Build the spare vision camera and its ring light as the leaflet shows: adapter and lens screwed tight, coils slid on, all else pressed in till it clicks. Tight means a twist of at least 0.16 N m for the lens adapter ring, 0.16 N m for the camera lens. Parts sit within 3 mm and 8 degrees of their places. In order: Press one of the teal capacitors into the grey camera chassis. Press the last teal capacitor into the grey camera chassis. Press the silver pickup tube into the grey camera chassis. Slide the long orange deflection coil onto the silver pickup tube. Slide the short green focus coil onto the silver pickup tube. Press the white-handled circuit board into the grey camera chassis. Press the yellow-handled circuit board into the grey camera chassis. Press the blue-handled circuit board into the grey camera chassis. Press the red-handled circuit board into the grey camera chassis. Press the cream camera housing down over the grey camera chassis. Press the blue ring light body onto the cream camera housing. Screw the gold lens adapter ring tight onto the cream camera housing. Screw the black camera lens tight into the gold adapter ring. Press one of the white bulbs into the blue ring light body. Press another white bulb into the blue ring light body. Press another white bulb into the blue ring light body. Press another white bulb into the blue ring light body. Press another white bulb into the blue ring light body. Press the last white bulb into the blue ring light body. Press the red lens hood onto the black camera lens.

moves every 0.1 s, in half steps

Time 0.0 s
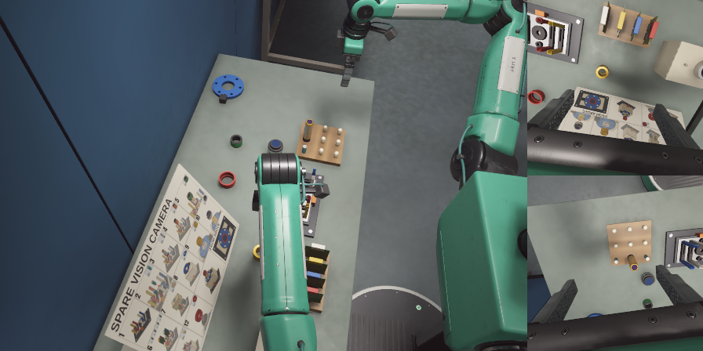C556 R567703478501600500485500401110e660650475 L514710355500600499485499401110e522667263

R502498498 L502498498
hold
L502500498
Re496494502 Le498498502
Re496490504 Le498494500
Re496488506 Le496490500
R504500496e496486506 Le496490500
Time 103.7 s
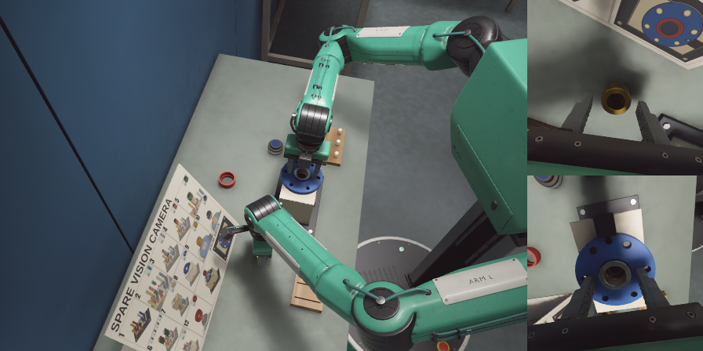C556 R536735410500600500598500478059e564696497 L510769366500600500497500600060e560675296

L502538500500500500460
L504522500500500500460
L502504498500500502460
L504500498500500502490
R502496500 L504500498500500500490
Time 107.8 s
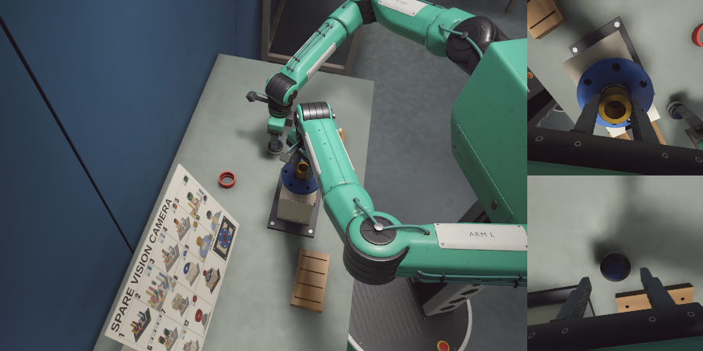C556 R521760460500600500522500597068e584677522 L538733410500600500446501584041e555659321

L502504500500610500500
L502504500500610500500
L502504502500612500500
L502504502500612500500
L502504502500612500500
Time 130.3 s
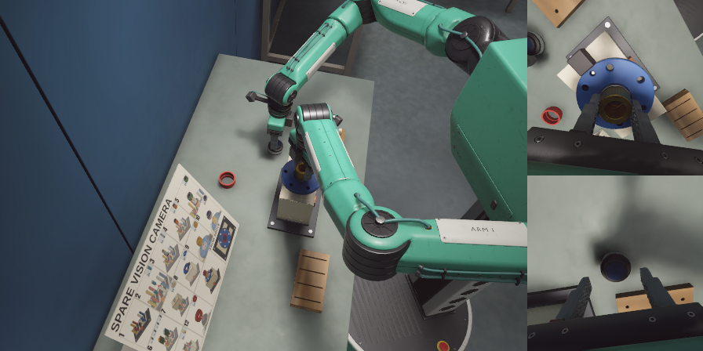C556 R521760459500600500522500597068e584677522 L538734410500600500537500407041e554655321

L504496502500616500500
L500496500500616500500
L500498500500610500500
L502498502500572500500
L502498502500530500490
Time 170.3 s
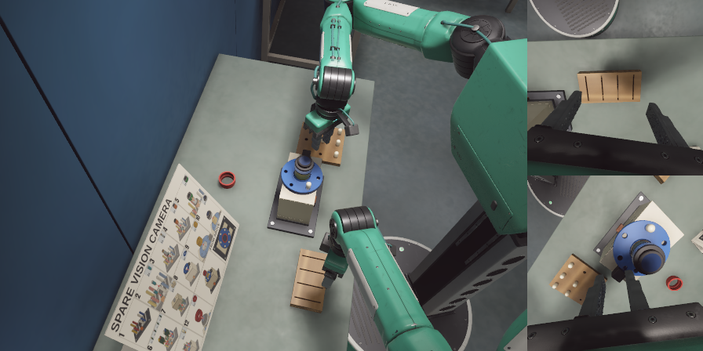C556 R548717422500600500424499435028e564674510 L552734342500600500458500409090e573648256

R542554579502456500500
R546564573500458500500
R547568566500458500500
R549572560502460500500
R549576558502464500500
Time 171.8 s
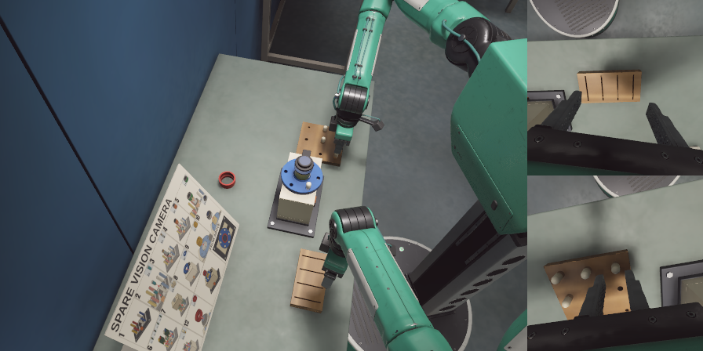C556 R570760452500600500478500403028e596664531 L552734342500600500458500409090e573648256

R502498498
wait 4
R502498496
hold
R502498498
hold
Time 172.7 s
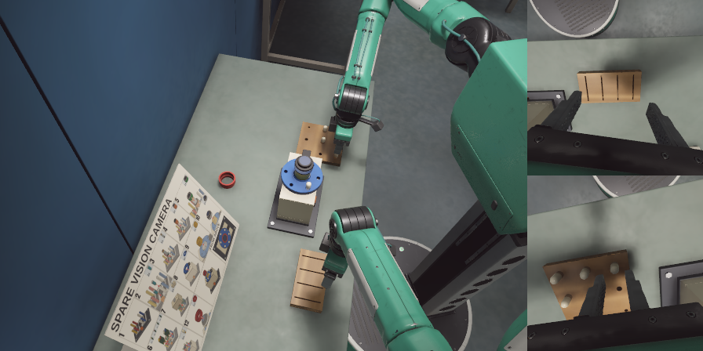C556 R570760451500600500478500403028e596664531 L552734342500600500458500409090e573648256

hold
R504522500
R504544500
R502548498e483524489
R500538498e485520489
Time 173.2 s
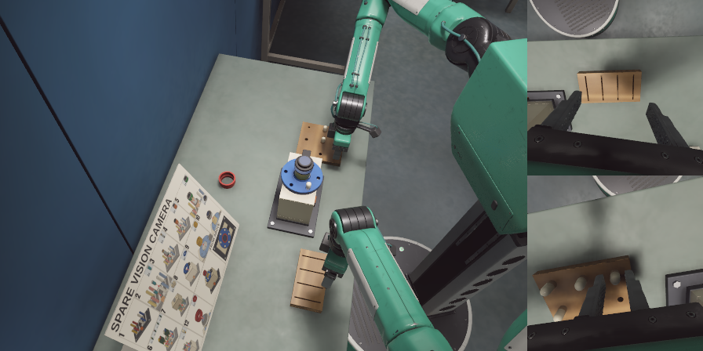C556 R570768451500600500478500403028e594668529 L552734342500600500458500409090e573648256

R500520500
R506506500
hold
R502498498500500500472
hold
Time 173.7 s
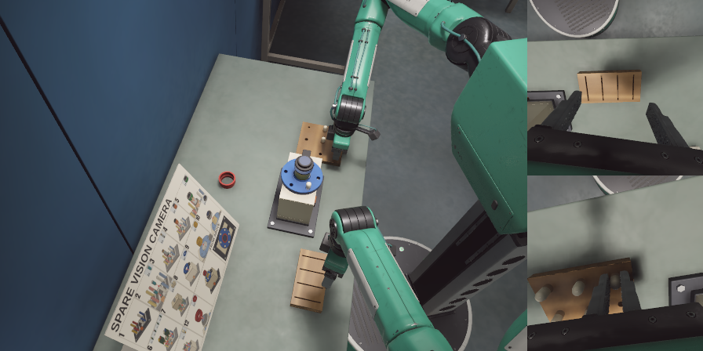C556 R570770452500600500478500403013e594669529 L552734342500600500458500409090e573648256

hold
hold
R502494498
R502472498
R500446494
R488420481
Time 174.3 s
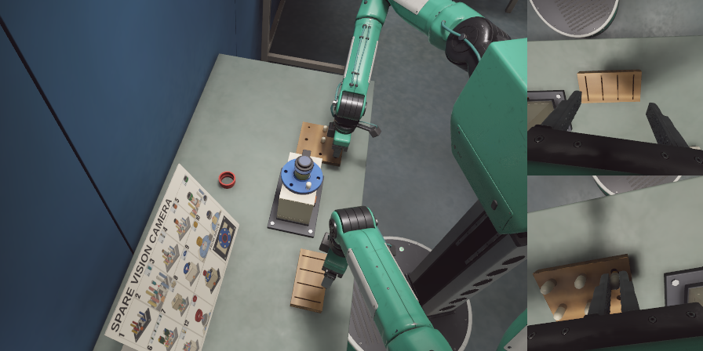C556 R570765451500600500478500403013e595667530 L552734342500600500458500409090e573648256

R477408466
R470406452
R465408443
R463414437
R462418431
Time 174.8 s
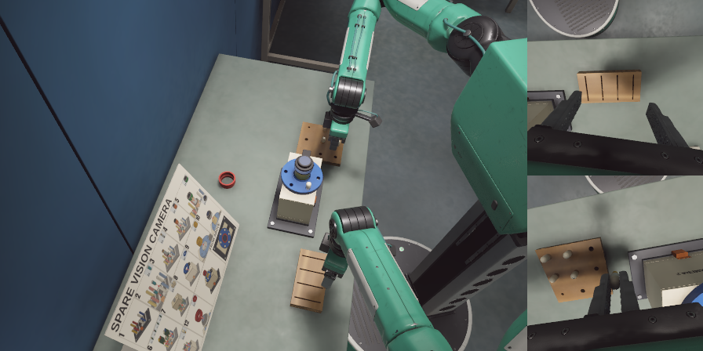C556 R561741439500600500478500403013e587668526 L552734342500600500458500409090e573648256

R462424425502500500500e415536445
R463430419
R463440411
R464454407
R473492416
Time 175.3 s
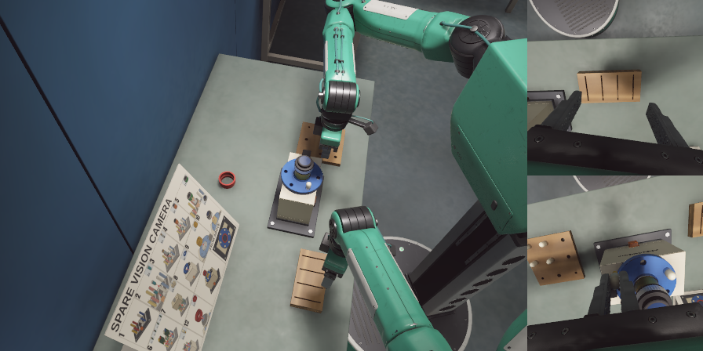C556 R551724417501600501477501403013e564678508 L552734342500600500458500409090e573648256

R481524433
R491538463
R499536486
R504520500
R502506500
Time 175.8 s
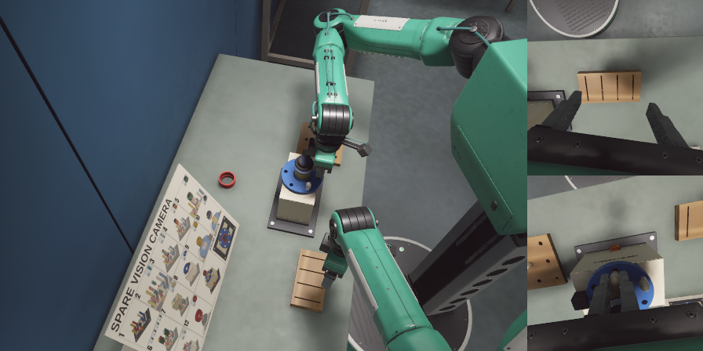C556 R548732408500600501477501403013e559685499 L552734342500600500458500409090e573648256

hold
hold
R502502498
R502508498
R502512498
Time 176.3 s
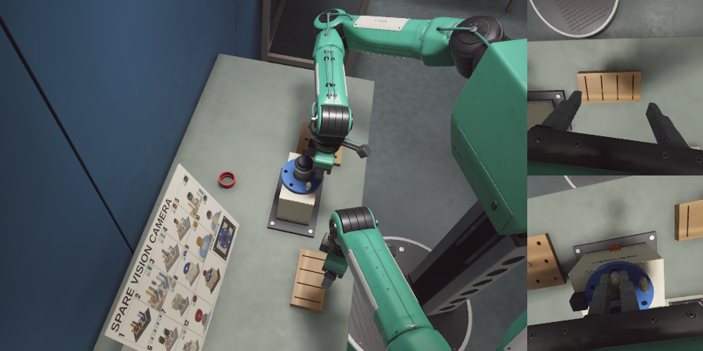C556 R547733407500600501477501403013e559685499 L552734342500600500458500409090e573648256

R504512500
R504516500
R502524498
R500518498
R502518498
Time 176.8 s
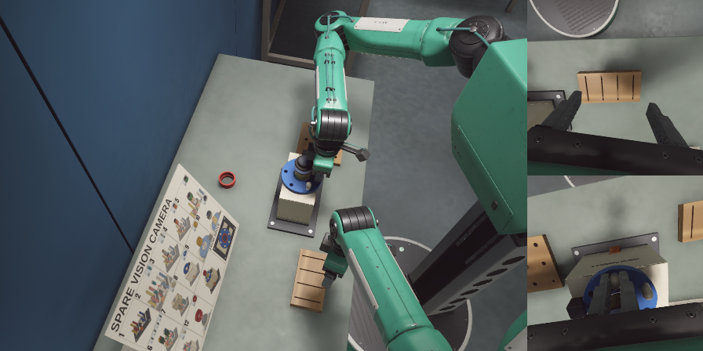C556 R548736408500600501478501403013e560687499 L552734342500600500458500409090e573648256

hold
R500516498
R502506498e496496500
R502498498
R502496498
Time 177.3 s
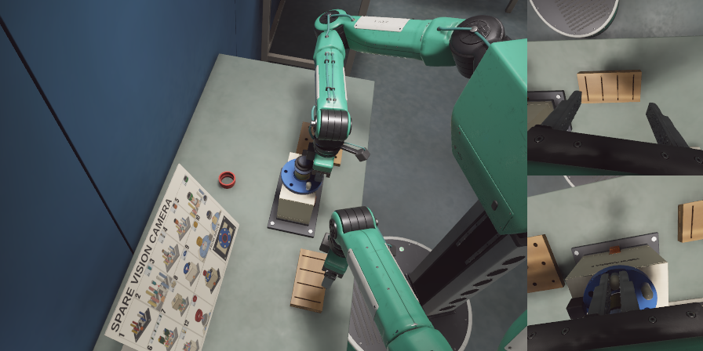C556 R548736408500600501478501403013e559686499 L552735342500600500458500409090e573648256

hold
hold
hold
R502496498500500500510
R502496498500500500508
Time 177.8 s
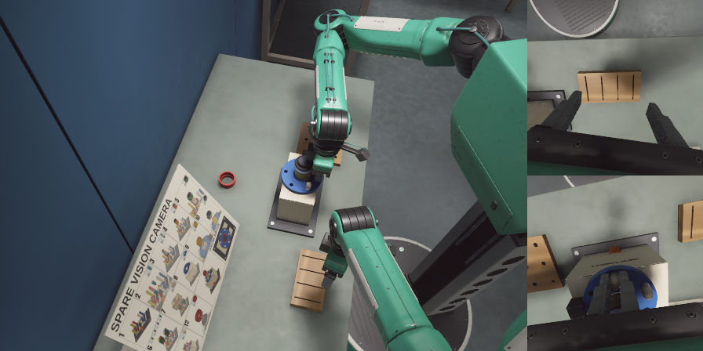C556 R548736408500600501478501403013e559686499 L552734342500600500458500409090e573648256

hold
hold
R502492500
R502470502500498502500
R505446508500492502507
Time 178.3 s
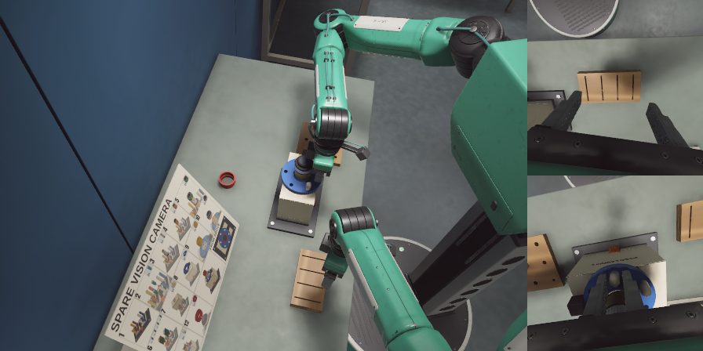C556 R548734408500600501478501402021e559685499 L552734342500600500458500409090e573648256

R508448525500468500500
R512464543500444500500
R514484553500432500500
R517496557500428500500
R514508555502428500500
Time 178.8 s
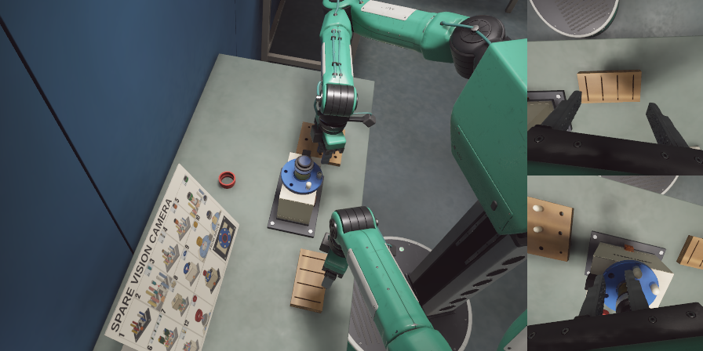C556 R550726419500600500525500403028e565675510 L552734342500600500458500409090e573648256

R514512553502428500500
R514516553500430500500
R514518553500430500500
R516522555500428500500
R514522555500428500500
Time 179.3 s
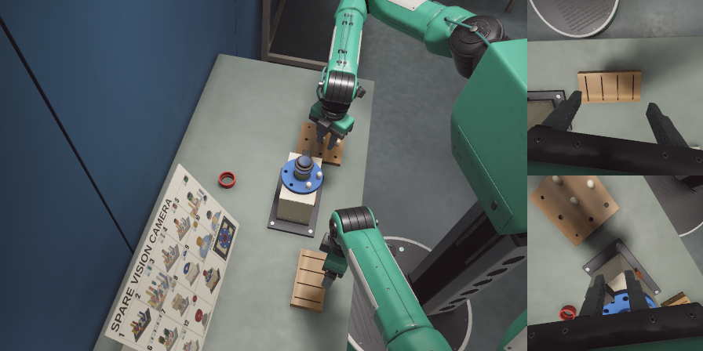C556 R553730432500600500575500434028e579668522 L552734342500600500458500409090e573648256

R514524555500430500500
R514528553502430502500
R514530553500428502500
R514532553500428500500
R514534553500430500500
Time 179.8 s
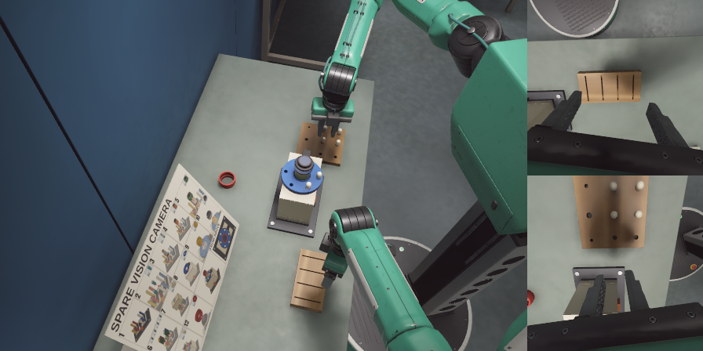C556 R557739448500600500600500500028e593659530 L552734342500600500458500409090e573648256

R514538551500430502500
R514542553502430502500
R514548553502430500500
R514554549500434500500
R512558543500442500500
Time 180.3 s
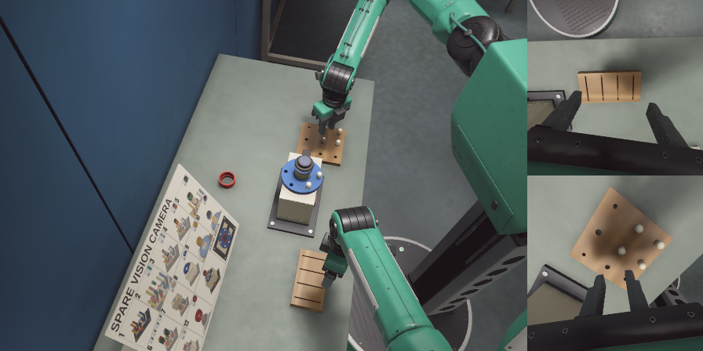C556 R560751462500600500580500559028e601653534 L552734342500600500458500409090e573648256

R508550527500464500500
R505538512500482502500
R502518504500492502500
hold
hold
